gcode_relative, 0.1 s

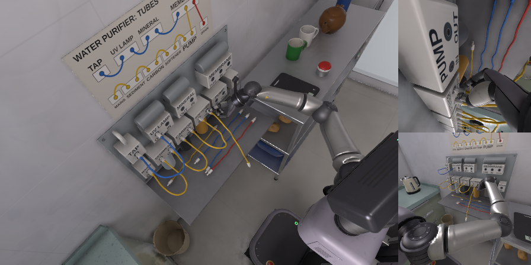R 642 -127 1003, 70 72 1, -8 9 -99, 0, tips 9 34 103, 13 53 106, 6 38 53, -8 36 47. Base. Camera 211 270 1786, 43 -31 -85, -75 -65 -15

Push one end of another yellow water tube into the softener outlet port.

G91 G1 X2.4 Y-0.1 Z0.3 A0.0 B0.0 C0.0 S0.1
